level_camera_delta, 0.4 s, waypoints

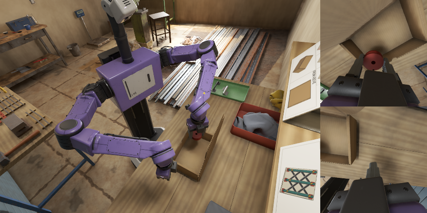R -54 678 249, 0 100 0, -23 0 -97, 0. L 106 689 453, 0 100 1, -98 0 -21, 55. Base. Camera 815, -9 71 70, 99 13 0

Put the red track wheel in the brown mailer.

R500500500500500500501 L455555433499500500490
